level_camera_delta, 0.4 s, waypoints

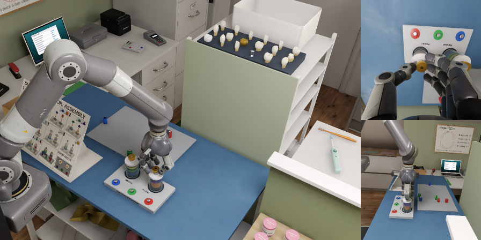R -45 1136 1101, -3 100 2, -83 -3 56, 25, tips 0 -23 175, 30 18 177, 0 26 179, -30 19 177. Base. Camera 1274, 3 63 78, 100 -4 0

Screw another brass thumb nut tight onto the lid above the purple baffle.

R499503501498544497485t500505498i500500500m500492498r500500500 B500500500
